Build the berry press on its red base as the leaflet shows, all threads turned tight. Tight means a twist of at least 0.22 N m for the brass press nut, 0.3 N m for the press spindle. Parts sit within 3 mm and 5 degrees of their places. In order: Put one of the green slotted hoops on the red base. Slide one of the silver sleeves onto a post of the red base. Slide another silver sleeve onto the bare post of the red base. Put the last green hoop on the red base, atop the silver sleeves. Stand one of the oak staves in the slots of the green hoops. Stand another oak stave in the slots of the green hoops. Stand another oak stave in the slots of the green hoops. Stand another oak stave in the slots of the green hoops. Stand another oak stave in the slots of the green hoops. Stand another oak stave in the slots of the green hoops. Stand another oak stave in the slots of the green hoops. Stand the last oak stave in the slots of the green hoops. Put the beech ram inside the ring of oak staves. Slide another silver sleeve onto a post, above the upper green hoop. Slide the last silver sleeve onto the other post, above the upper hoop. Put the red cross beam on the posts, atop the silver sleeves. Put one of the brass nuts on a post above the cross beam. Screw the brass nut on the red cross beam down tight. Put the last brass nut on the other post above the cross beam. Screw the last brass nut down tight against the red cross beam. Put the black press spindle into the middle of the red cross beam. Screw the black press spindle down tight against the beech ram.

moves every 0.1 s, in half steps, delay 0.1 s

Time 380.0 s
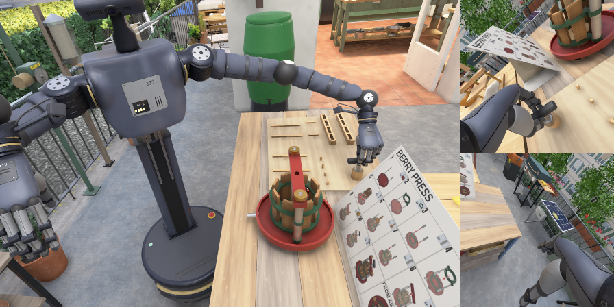C537 R408590329500600500548500412096t515488623i521606624m504606625r487607622l472604602e329585365 L605663444500600500509500600013t515468624i523440625m507440625r490460563l479461556e543596502

Lr500500497l500500498
L500496500
L500486500r500500497l500500498
L500468500
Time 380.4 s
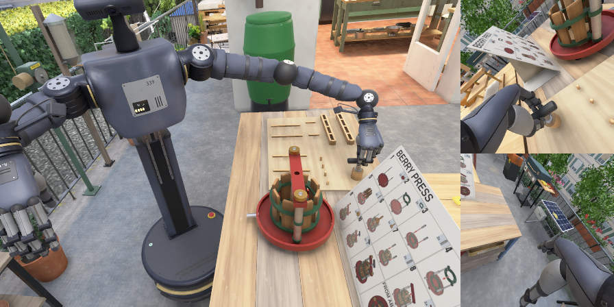C537 R408590329500600500548500412096t515488623i521606624m504606625r487607622l472604602e329585365 L605663444500600500509500600013t515468624i524440625m507440626r490460560l479461554e544595502

L498440500r500499498l500499498
L493414497
L469402480
L444404463500502500500t502483494r499499499l500499499
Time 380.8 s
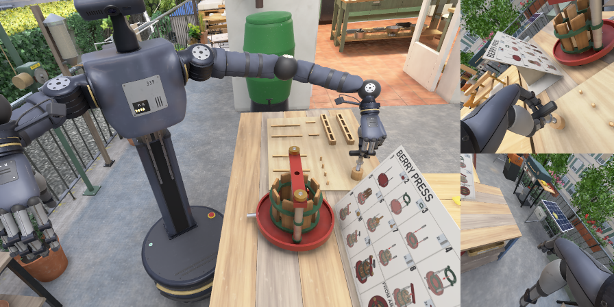C537 R408590329500600500548500412096t515488623i521606624m504606625r487607622l472604602e329585365 L604649443500600500509500600013t515468624i524440625m507440626r491459558l479460552e544588509

L425418447e494462542
L412430438e496468530
L405440435r500499499l500499499
L405442435
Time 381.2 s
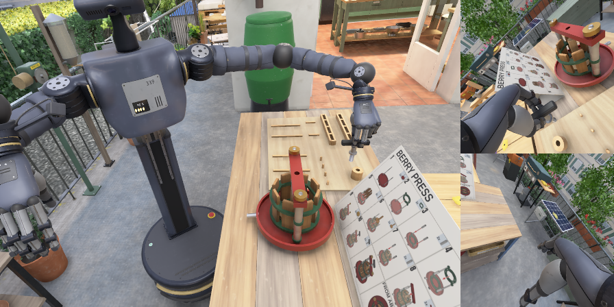C537 R408590329500600500548500412096t515488623i521606624m504606625r487607622l472604602e329585365 L587632431501600500510500599013t516468624i524440625m507440626r490459557l478459551e543581516

L407440433
L407438435
L407440435
L407440435
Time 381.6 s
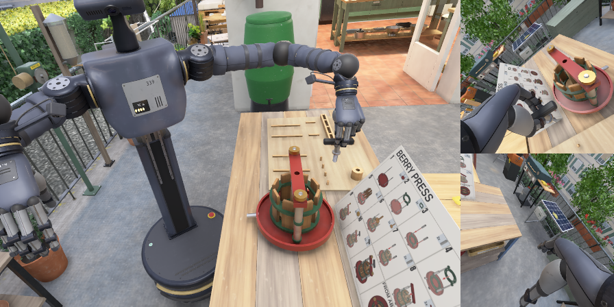C537 R408590329500600500548500412096t515488623i521606624m504606625r487607622l472604602e329585365 L567619417501600500510500599013t516468624i524440625m507440625r490458556l478458551e544581513

L407440435
L409440436500502502500e511492445
L414444439
L421452446
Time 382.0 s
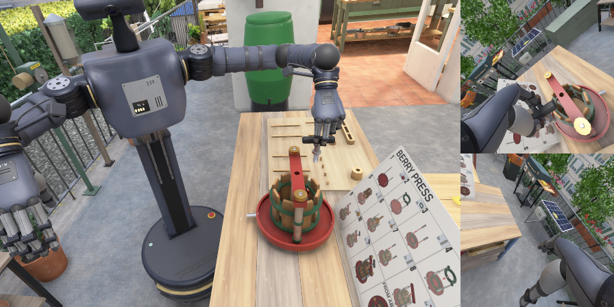C537 R408590329500600500548500412096t515488623i521606624m504606625r487607622l472604602e329585365 L547607403500600500511500599013t516468624i524440625m507440625r490458556l478458551e546580501

L439480460
L459506472
L478520486
L493520497
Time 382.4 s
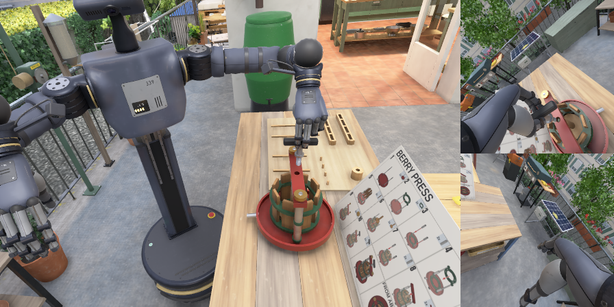C537 R408590328500600500548500412096t515488623i521606624m504606625r487607622l472604602e329585365 L535604395500600500511500599013t516468624i524440625m507440625r490458556l478458551e546581494

L500512500
hold
L500500500
hold
